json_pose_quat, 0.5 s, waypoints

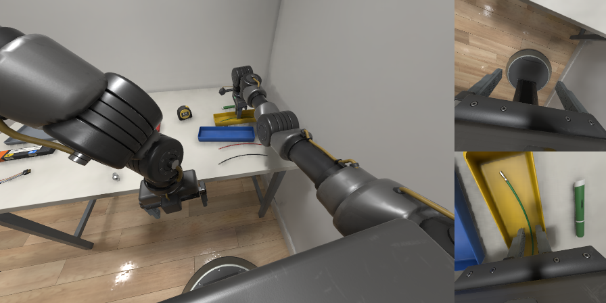R 779 -255 29, 15 -1 -99, 99 -5 15, 22. L 313 53 99, 0 0 -100, 0 -100 0, 110. Camera 127 -21 487, 65 -18 -74, -26 -97 0
{"right": {"position": [0.779, -0.255, 0.029], "rotation": [0.053, 0.724, 0.686, 0.050], "gripper": 0.022}, "left": {"position": [0.313, 0.053, 0.099], "rotation": [0.000, -1.000, 0.000, 0.000], "gripper": 0.110}}

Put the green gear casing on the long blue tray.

{"right": {"position": [0.778, -0.255, 0.014], "rotation": [0.054, 0.724, 0.686, 0.051]}}
